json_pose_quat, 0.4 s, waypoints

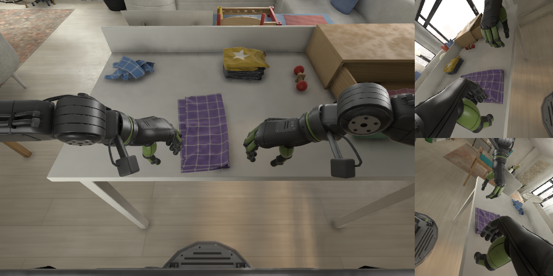R 331 -140 962, 1 1 -100, 33 94 1, 35, tips 15 22 124, 21 72 125, 4 72 126, -13 73 122, -27 75 109. L 349 104 952, 0 -1 -100, -64 76 0, 35, tips 15 -22 124, 21 -72 126, 4 -72 125, -13 -72 121, -27 -75 109. Base. Head 0 54. Camera 93 -2 1376, 59 0 -81, 0 -100 0
{"right": {"position": [0.331, -0.140, 0.962], "rotation": [0.005, 0.168, 0.986, 0.004], "gripper": 0.035, "thumb": [0.015, 0.022, 0.124], "index": [0.021, 0.072, 0.125], "middle": [0.004, 0.072, 0.126], "ring": [-0.013, 0.073, 0.122], "little": [-0.027, 0.075, 0.109]}, "left": {"position": [0.349, 0.104, 0.952], "rotation": [0.001, 0.343, -0.939, 0.003], "gripper": 0.035, "thumb": [0.015, -0.022, 0.124], "index": [0.021, -0.072, 0.126], "middle": [0.004, -0.072, 0.125], "ring": [-0.013, -0.072, 0.121], "little": [-0.027, -0.075, 0.109]}, "base": [0.000, 0.000, 0.000], "head": [-0.001, 0.942]}

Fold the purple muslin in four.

{"right": {"position": [0.360, -0.087, 0.924], "rotation": [-0.007, 0.381, 0.924, 0.014], "gripper": 0.038, "thumb": [0.015, 0.020, 0.124], "index": [0.021, 0.073, 0.126], "middle": [0.004, 0.073, 0.126], "little": [-0.027, 0.076, 0.109]}, "left": {"position": [0.364, 0.077, 0.920], "rotation": [0.015, 0.496, -0.868, 0.013], "gripper": 0.038, "thumb": [0.015, -0.020, 0.124], "middle": [0.004, -0.073, 0.125], "ring": [-0.013, -0.074, 0.121], "little": [-0.027, -0.076, 0.109]}}
